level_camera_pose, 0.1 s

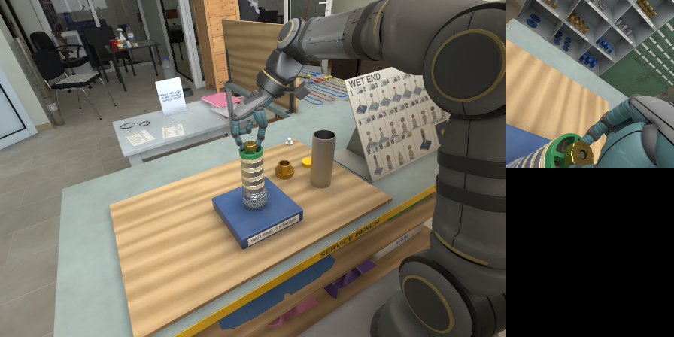R -25 274 507, 1 100 0, -100 1 -8, 10, tips 11 24 104, 14 55 105, 5 37 59. Base. Camera 1273, -4 56 83, 100 7 0
R494569377501600500400501492010t500500500i500500500m500500500 B500500500

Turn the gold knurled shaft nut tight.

R494568377501600500415501553000t504519494i502482494m500500497
